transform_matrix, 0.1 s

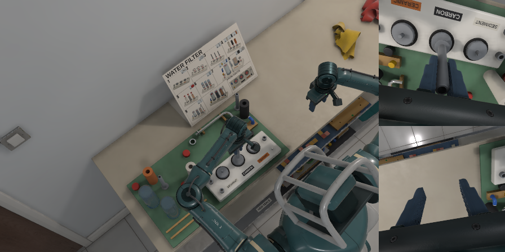R 360 -360 1064, 0 0 -100, 0 100 0, 53. L 451 -20 979, 1 0 -100, 0 100 0, 15. Base. Camera -39 374 2393, 44 -20 -88, -62 -78 -13
right matrix: -1.000 -0.003 -0.001 0.360 -0.003 1.000 -0.005 -0.360 0.001 -0.005 -1.000 1.064; gripper: 0.053
left matrix: -1.000 -0.001 0.011 0.451 -0.001 1.000 -0.002 -0.020 -0.011 -0.002 -1.000 0.979; gripper: 0.015
base: 0.000 0.000 0.000

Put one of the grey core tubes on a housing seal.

left matrix: -1.000 -0.002 -0.002 0.453 -0.002 1.000 -0.003 -0.022 0.002 -0.003 -1.000 0.961; gripper: 0.000
